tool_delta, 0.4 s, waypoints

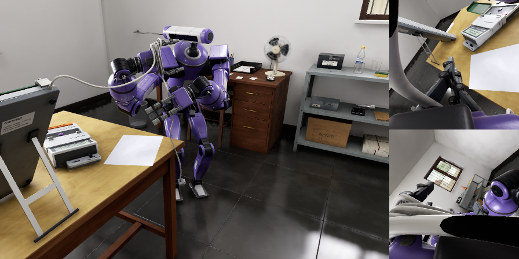R -71 192 1237, 91 -17 37, 24 96 -15, 103. L -165 410 1078, -81 40 -42, -25 41 88, 0. Camera 1376, 0 40 92, 100 -1 0

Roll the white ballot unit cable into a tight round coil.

R524486499510512499499 L511526502504519472532
